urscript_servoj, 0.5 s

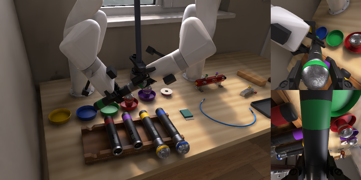R joints -42 -33 42 158 63 70 65, 348 -207 141, 1 58 -81, -96 24 16, 34. L joints 14 12 27 121 66 50 -161, 380 -122 204, -29 -75 -59, -52 64 -56, 57. Camera 1023 -362 585, -81 27 -52, 30 95 4
servoj([-0.7389, -0.5725, 0.7399, 2.7650, 1.1032, 1.2175, 1.1415]) # right
rq_move(156) # right
servoj([0.2483, 0.2054, 0.4688, 2.1077, 1.1432, 0.8782, -2.8093]) # left
rq_move(93) # left

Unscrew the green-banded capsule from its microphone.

servoj([-0.7388, -0.5739, 0.7375, 2.7646, 1.1024, 1.2202, 1.1413]) # right
rq_move(255) # right
servoj([0.2588, 0.2042, 0.4572, 2.1091, 1.1483, 0.8796, -2.5367]) # left
rq_move(208) # left
